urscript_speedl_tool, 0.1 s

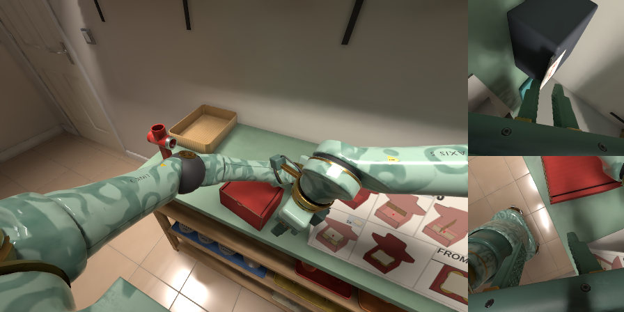R 116 405 218, -16 98 14, 62 -1 78, 58. L 320 492 438, 89 36 29, 23 -89 41, 18. Base. Head 25 43. Camera 581, 0 68 74, 100 0 0

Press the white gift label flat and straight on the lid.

speedl(in_tool([0.000, 0.000, 0.000, 0.00, 0.00, 0.00]), a=5) # right
rq_move(121) # right
speedl(in_tool([0.000, 0.000, 0.000, 0.00, 0.00, 0.00]), a=5) # left
rq_move(213) # left
set_base([0.000, 0.000, 0.00])
set_head([0.00, 0.00])
